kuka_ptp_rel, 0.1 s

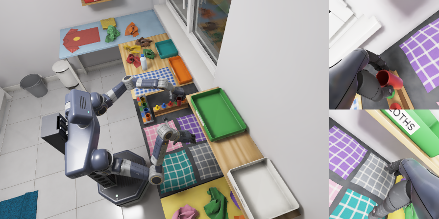R joints 22 75 -29 90 34 -116 24, 558 -194 272, 0 0 -100, 100 0 0, 96, tips 15 -12 123, 21 106 124, 4 106 125, -13 107 122, -28 104 102. L joints 30 87 -70 69 58 -77 35, 664 178 184, 0 0 -100, -100 0 0, 32, tips 15 -22 124, 23 -68 125, 6 -70 125, -10 -41 59, -21 -40 53. Torso joints 480. Base. Camera 361 -652 1338, 12 56 -82, 95 -29 -6

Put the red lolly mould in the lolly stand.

R: PTP_REL {A1 0.08, A2 -0.19, A3 -0.04, A4 0.08, A5 -0.03, A6 0.10, A7 -0.04}
L: PTP_REL {A1 3.98, A2 -0.52, A3 0.39, A4 4.51, A5 0.77, A6 -1.01, A7 0.13}
L: GRIP(17.0)
L: SET_thumb({thumb_x -1.0, thumb_y -1.0, thumb_z -0.9})
L: SET_little({little_x -0.5, little_y -0.7, little_z -1.1})
SET_torso({t1 1.0})
